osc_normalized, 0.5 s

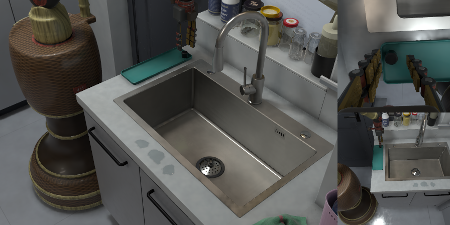R 406 417 875, 0 -1 -100, -1 -100 1, 46. Base. Camera 1548 -553 1793, -60 46 -65, 62 78 -2

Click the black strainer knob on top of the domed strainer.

[-0.026, 0.015, -0.002, 0.000, 0.000, 0.000, 0.31, 0.000, 0.000, 0.000]
